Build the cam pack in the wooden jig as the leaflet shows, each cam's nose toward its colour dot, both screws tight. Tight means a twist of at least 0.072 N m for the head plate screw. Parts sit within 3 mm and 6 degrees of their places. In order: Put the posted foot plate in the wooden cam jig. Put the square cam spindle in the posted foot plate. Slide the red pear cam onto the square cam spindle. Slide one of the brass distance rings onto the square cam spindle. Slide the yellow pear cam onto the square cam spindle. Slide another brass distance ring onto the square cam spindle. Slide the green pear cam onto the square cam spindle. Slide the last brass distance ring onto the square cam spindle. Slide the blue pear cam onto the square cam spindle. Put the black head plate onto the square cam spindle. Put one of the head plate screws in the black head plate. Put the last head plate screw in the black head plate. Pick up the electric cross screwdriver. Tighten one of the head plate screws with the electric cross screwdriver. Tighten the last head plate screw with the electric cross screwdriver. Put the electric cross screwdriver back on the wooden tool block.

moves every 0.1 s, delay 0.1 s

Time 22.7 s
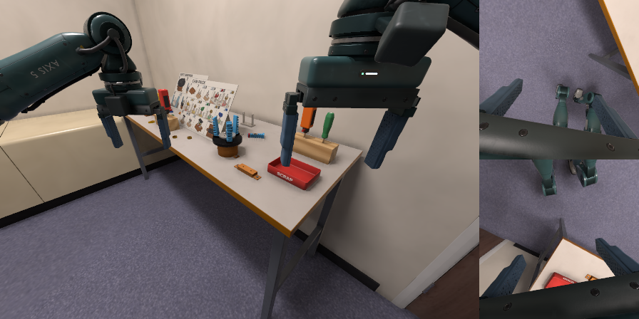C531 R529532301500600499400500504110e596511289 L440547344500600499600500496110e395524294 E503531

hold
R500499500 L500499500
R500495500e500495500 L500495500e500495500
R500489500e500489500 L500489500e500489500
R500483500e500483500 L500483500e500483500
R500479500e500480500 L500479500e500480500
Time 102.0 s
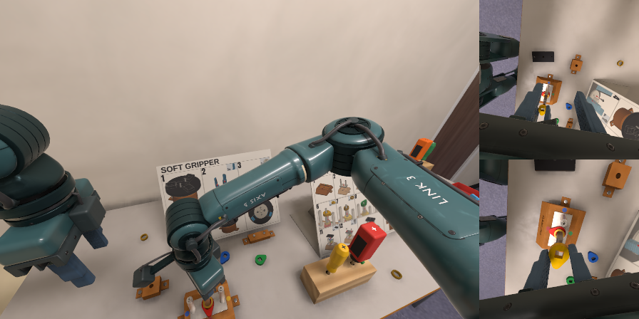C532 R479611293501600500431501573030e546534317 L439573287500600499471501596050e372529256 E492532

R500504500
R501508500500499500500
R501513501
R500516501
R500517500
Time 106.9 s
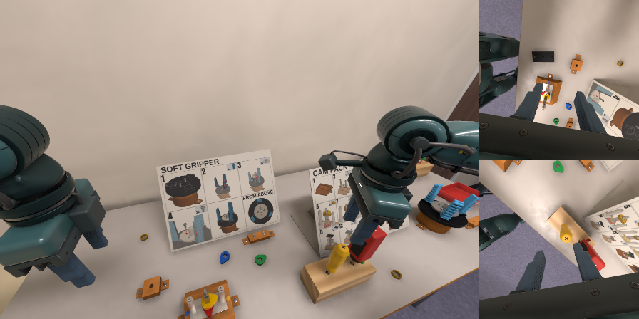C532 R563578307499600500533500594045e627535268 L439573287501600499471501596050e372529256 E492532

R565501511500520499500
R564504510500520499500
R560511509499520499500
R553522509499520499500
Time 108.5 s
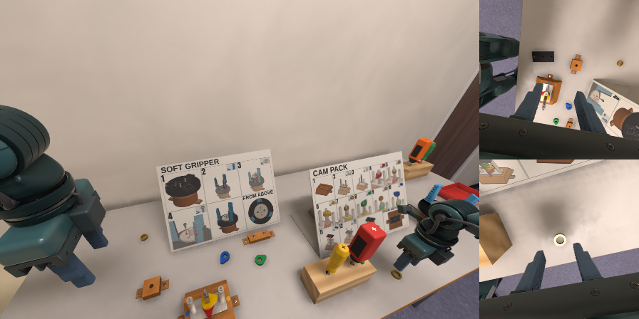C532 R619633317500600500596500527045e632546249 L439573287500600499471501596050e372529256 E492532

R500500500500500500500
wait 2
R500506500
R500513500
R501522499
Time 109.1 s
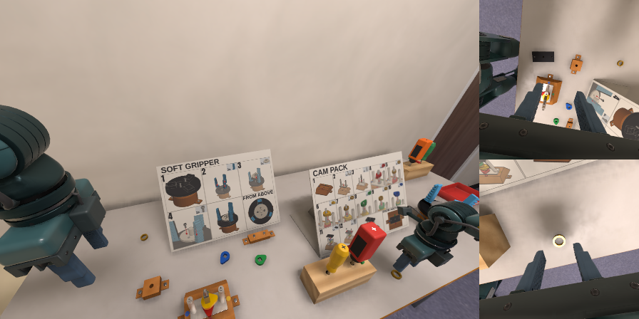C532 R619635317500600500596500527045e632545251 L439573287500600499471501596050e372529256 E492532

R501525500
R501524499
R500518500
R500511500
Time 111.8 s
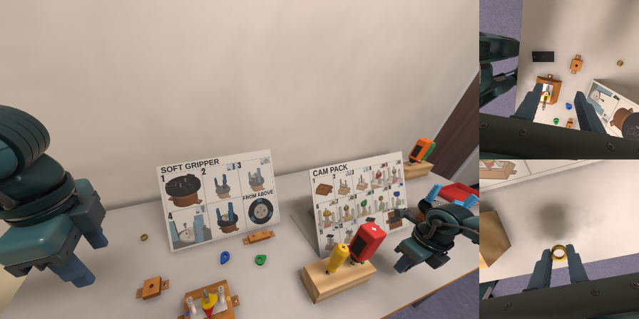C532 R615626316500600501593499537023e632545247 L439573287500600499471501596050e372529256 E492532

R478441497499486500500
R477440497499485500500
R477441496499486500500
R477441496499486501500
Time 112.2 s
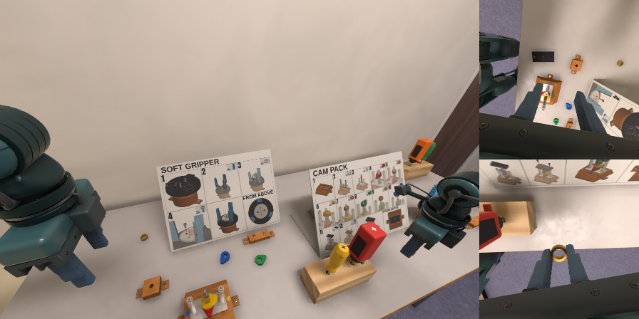C532 R606602315501600501584499555023e632545243 L439573287500600499471501596050e372529256 E492532

R476441497500485501500
R472447496500485500500
R466455495499486500500
R456470494499486500500
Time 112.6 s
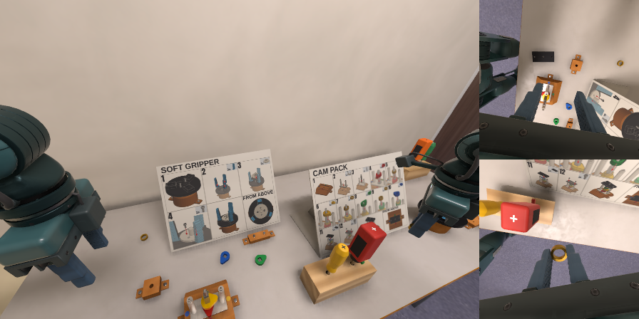C532 R597582313501600501572499569023e632543249 L439573287500600499471501596050e372529256 E492532

R446484493499485501500
R440494491500485501500
R437498491500485501500
R435500490499486500500e485479545
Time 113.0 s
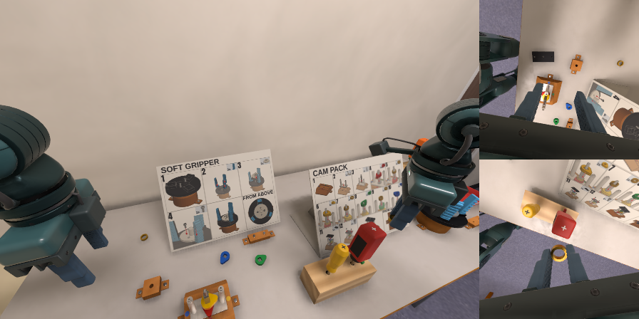C532 R575576309500600501557499582023e629539263 L439573287500600499471501596050e372529256 E492532

R435500490499486501500e478476549
R436500490500486501500
R435501490500485501500
R435500490500485501500
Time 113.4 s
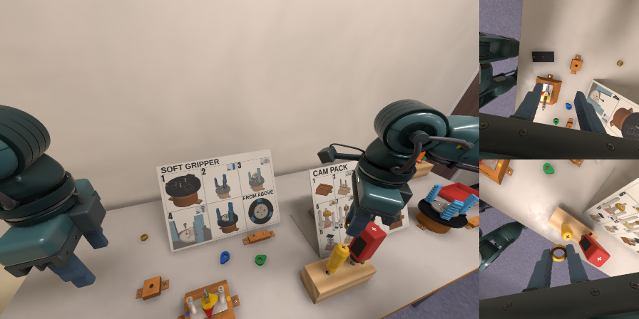C532 R546576304501600501536499593023e617529284 L439573287500600499471501596050e372529256 E492532

R435500491500486501500
R435500490499486501500e444481546
R434501490499485501500e439482541
R436504490500485501500e437488535
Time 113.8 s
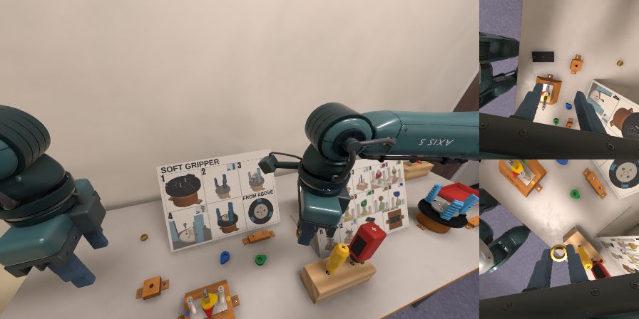C532 R523575301501600500519500598023e595521304 L439573287500600499471501596050e372529256 E492532

R439510491500486501500e438496529
R446522492500486501500e444505523
R453535493500486501500e449515519
R459546494500486501500e453521515
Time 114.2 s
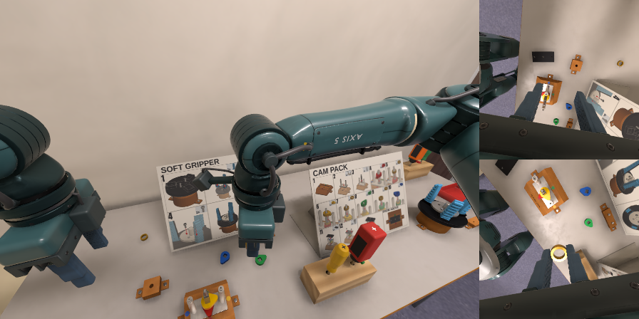C532 R500581297501600500498500600023e571522314 L439573287500600499471501596050e372528256 E492532

R462551494500485501500 L500500500
R464551495500486501500
R467548495500487501500
R475537497500490501500
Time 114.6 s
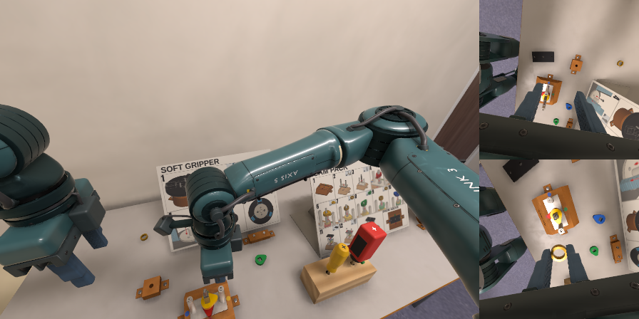C532 R485601294501600500478500598023e553533317 L439573287500600499471501596050e372529256 E492532

R483525498500494501500
R491512499500497501500
R497505500
hold
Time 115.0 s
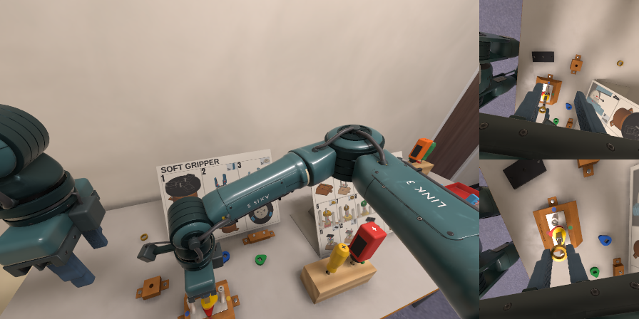C532 R479610293500600500470500595023e548538318 L439573287500600499471501596050e372529256 E492532

hold
R500503500
R500507500
R500511500
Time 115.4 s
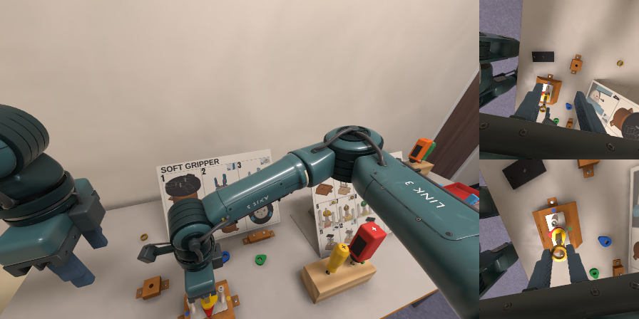C532 R479612293500600500470500595023e548538318 L439573287500600499471501596050e372529256 E492532

R500514501500499500500
R501516501
R501516500
R500515500
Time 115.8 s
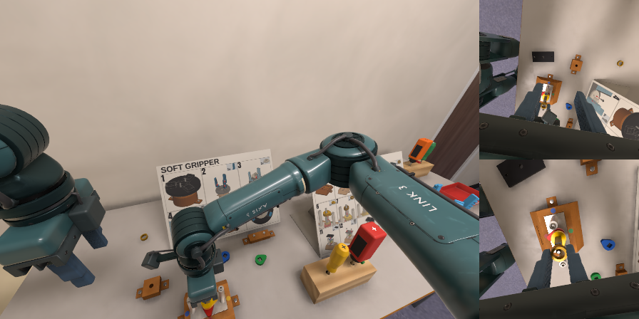C532 R479618293500600500469500595023e548542318 L439573287500600499471501596050e372529256 E492532

R500515500
R500515500
R500515500
R500515500
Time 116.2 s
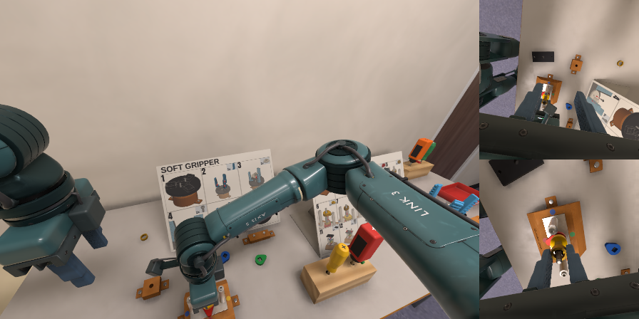C532 R479624293500600500469500595023e547545318 L439573287500600499471501596050e372529256 E492532

R500516500500501500500
R500514500
R500510500
hold
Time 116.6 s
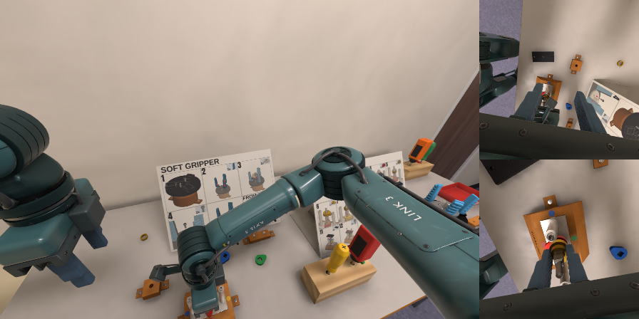C532 R479629293500600500470500596022e546549317 L439573287500600499471501596050e372529256 E492532

hold
hold
R500500500
hold
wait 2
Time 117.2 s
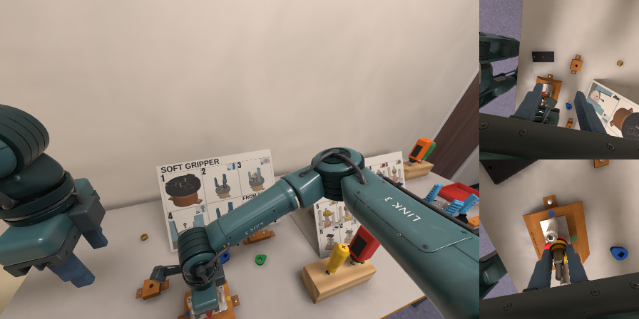C532 R479629293500600500470500595022e546549317 L439573287500600499471501596050e372529256 E492532

R500500500500500500514
R500500500500500500511
hold
hold
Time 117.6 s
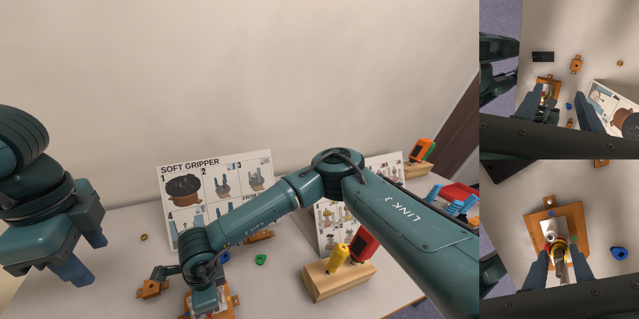C532 R479629293500600500470500595033e546549317 L439573287500600499471501596050e372529256 E492532

hold
R500496500
R500490500
R500480500
R501470500
R507463501
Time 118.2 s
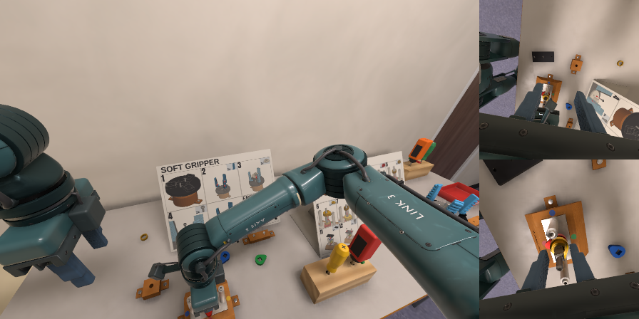C532 R479622293500600500470500595033e547544318 L439573287500600499471501596050e372529256 E492532

R515461502
R526462504
R536463505 L501500500500500500511
R543464505 L505504502500502500500
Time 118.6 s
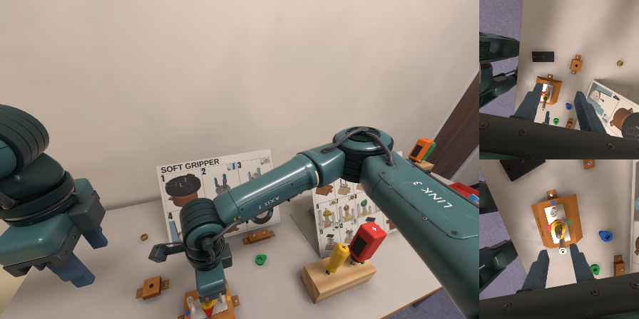C532 R487607295500600500470500595033e560535318 L439573287500600499471501596050e372529256 E492532

R547465506 L511508506500505500500
R548466506 L522517512500511500500
R548466506 L532525517500517500500
R548466506e554483474 L540531521500520501500
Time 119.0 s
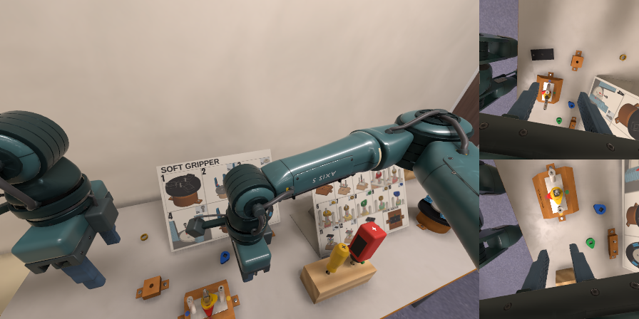C532 R508591297499600500470499595033e582528312 L447579291500600499485501599061e377530266 E492532

R548466506 L543533523500522500500
R546467506 L545533523500523500500
R543469505 L545534524501523500500e540512539
R533476504 L545534524501523500500
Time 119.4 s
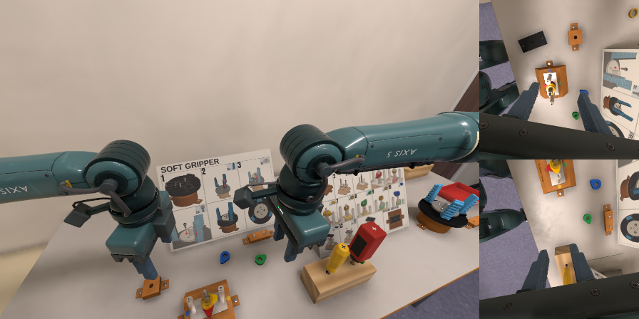C532 R525579300499600500470499595033e603524298 L463591299499600499513502599061e393535285 E492532

R522484503 L544534524501523499500
R511492502 L544535524501523499500
L544535524501523499500
R501500501 L545534524500523500500
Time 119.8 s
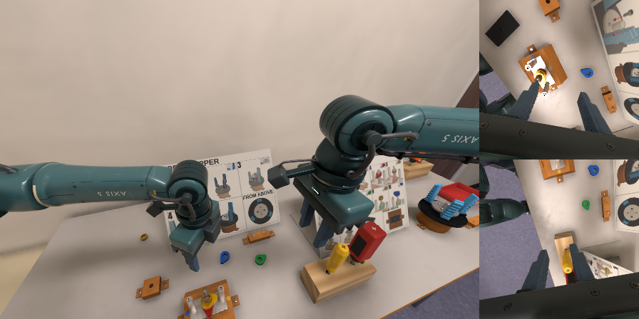C532 R533573300500600500470500595033e608524294 L481606309500600499544501590061e411543296 E492532

L544534524500523500500
L544534524501523500500
L544534524501523499500
L542532523501522499500
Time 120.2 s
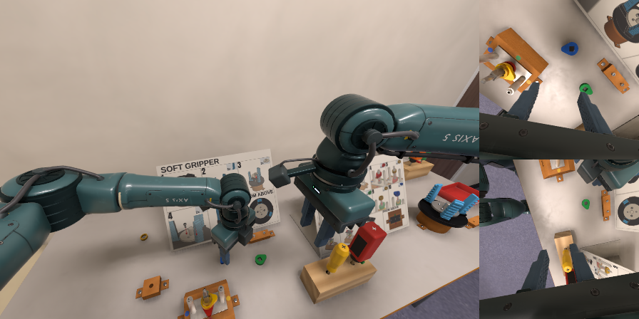C532 R533573301500600500470500595033e608524294 L500620319499600499571501570061e432551301 E492532

L539530521501520500500
L531524517501516500500
L521516512501511499500
L510508507501506499500
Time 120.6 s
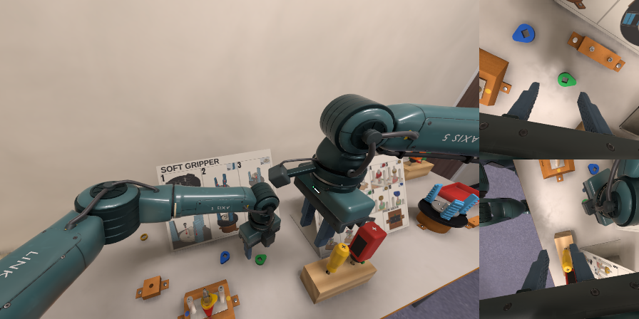C532 R533573301500600500470500595033e608524294 L514631326499600500587501550061e448558300 E492532

hold
hold
hold
hold
L500506500
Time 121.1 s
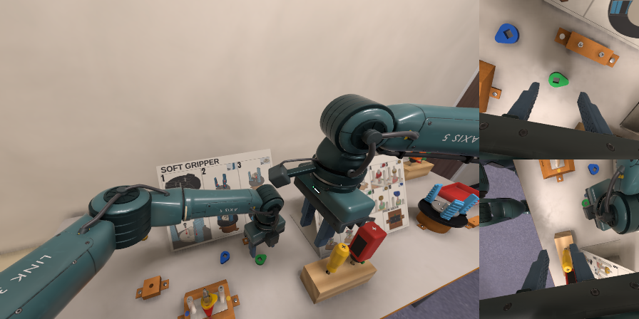C532 R533573301500600500470500595033e608524294 L516632328500600500588500547061e449558300 E492532

L500514500
L500523499
L500527499
L500525500
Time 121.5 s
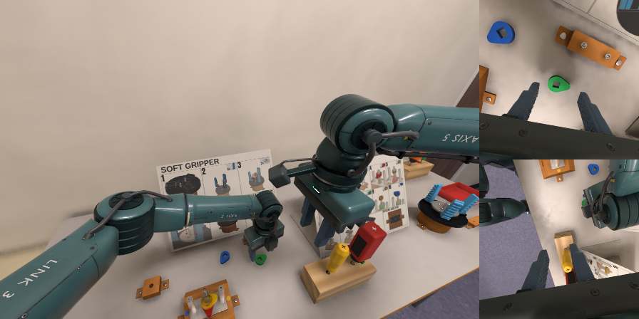C532 R533573301500600500470500595033e608524294 L516641327500600500588500547061e450563299 E492532

L500519500
L500512500
L500507500
hold
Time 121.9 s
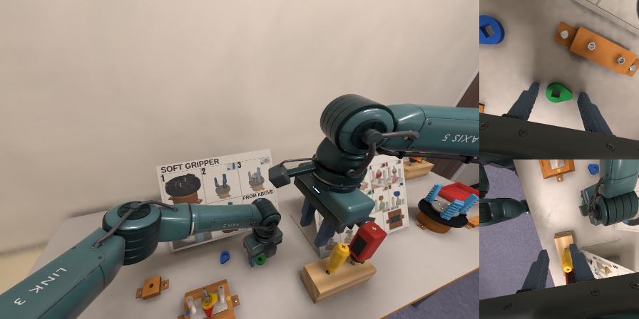C532 R533573301500600500470500595033e608524294 L516646327500600500588500547061e452566298 E492532

hold
L500500500500500500472
hold
hold
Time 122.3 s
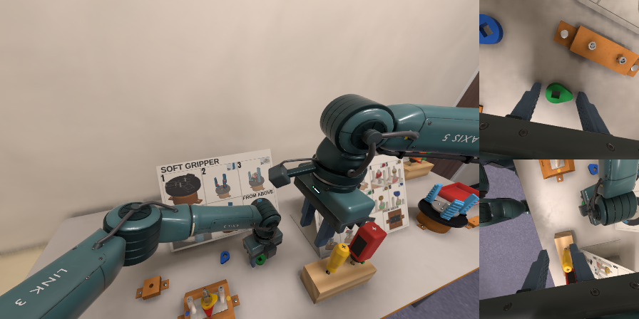C532 R533573301500600500470500595033e608524294 L516647327500600500588500547047e452566298 E492532

hold
hold
hold
L500500500500500500492
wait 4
R507496501 L500496500
R516492502 L500489500500499500500
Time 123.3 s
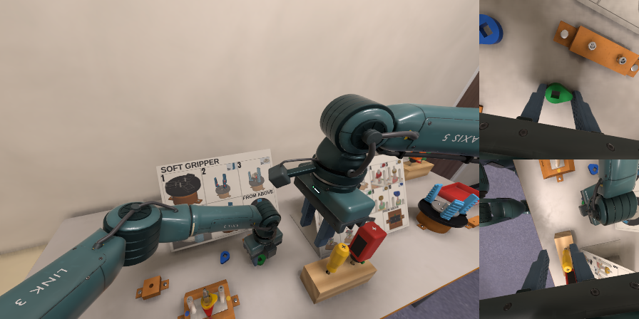C532 R533573301500600500470500595033e609524293 L516647327500600500588500547040e452566298 E492532

R528487503 L499478500500496500500
R535484504 L498467498500492500500
R532485504 L496455496500485500500
R523489503 L494447494500478500500
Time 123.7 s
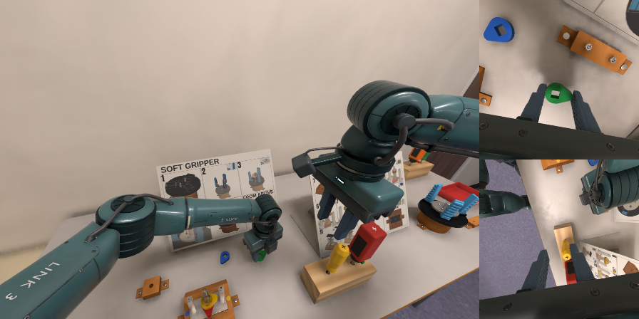C532 R545567302499600500470500595033e618527283 L516636327500600501584499554040e447559300 E492532

R511495502 L492443494499473500500
R504498501 L490444492499471500500
L484453486499470500500
L477464480500469500500
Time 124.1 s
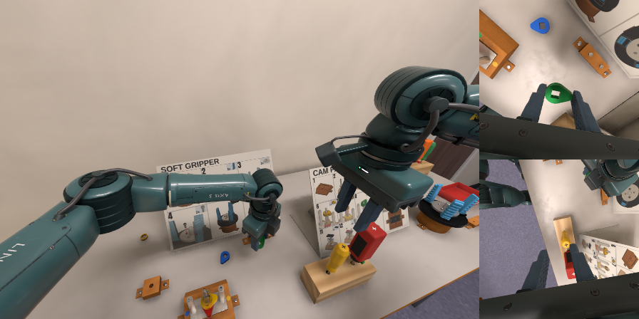C532 R549565303500600500470500595033e620528280 L512613324500600501558499582040e439547302 E492532

L467479472500469500500
L459491466499469500500
L455499462499470500500
L455502461499470500500
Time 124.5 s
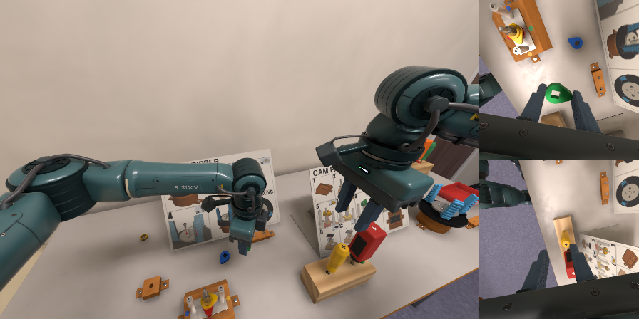C532 R549565303500600500470500595033e620528281 L498605312500600501517499599040e421543299 E492532

L458507463499471500500
L462511467499473500500
L472513476499480500500
L483512485499487500500
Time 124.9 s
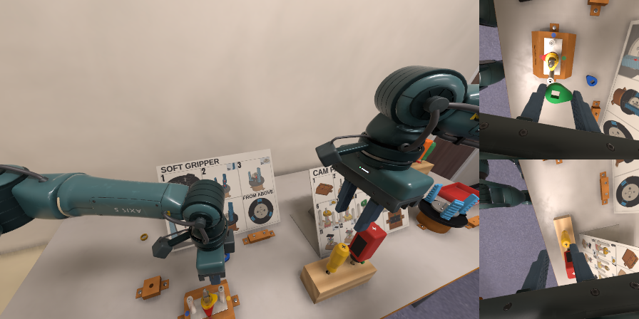C532 R549565303500600500470500595033e620528281 L481608297500600501478499598040e406545293 E492532

L492508493
L497503498500498501500
hold
hold
